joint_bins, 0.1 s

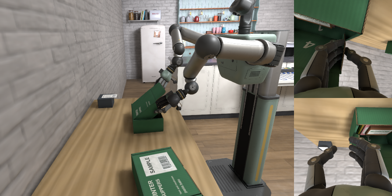R joints 118 37 -123 132 -65 -34 86, 544 -173 170, 64 -1 -77, -6 100 -6, 31, tips 0 -25 145, 23 24 147, 0 23 147, -23 24 146. L joints 102 16 -126 120 -76 -64 124, 592 108 126, 86 3 -50, -12 98 -16, 0, tips 0 9 144, 23 -4 145, 0 -6 146, -23 -7 146. Torso joints 689. Base. Camera 752 1047 541, -11 -94 -34, -99 13 -3

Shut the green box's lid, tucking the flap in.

138 135 133 124 125 150 106 107 128 125 128 128 131 128 128 131 128 128 131 128 128 128 128 128 128 128 128 0 128 128 128 128 128 128 128 128 128 128 128 128 128 128 128 128
